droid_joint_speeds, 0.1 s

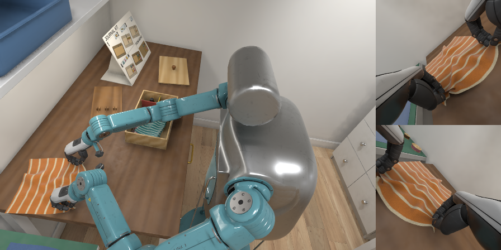R joints 70 2 -55 57 27 -65 33, 671 -12 14, 0 0 -100, 97 23 0, 0, tips 15 43 122, 20 55 124, 4 52 123. L joints 60 26 -53 89 22 -80 55, 624 168 14, 1 0 -100, -99 -16 -1, 0, tips 17 -42 122, 22 -55 124, 4 -53 123. Torso joints 238. Base. Camera 275 517 853, -1 -72 -70, -98 -12 14

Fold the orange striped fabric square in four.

[0.02, 0.11, 0.05, 0.30, 0.03, -0.24, 0.03, 1.00, 0.000, 0.000, 0.000, 0.000, 0.000, 0.000, 0.000, 0.000, 0.000, 0.08, 0.01, 0.05, 0.14, 0.06, -0.19, -0.01, 1.00, 0.000, 0.000, 0.000, 0.000, 0.000, 0.000, 0.000, 0.012, 0.004, 0.001, 0.000, 0.000, 0.00]
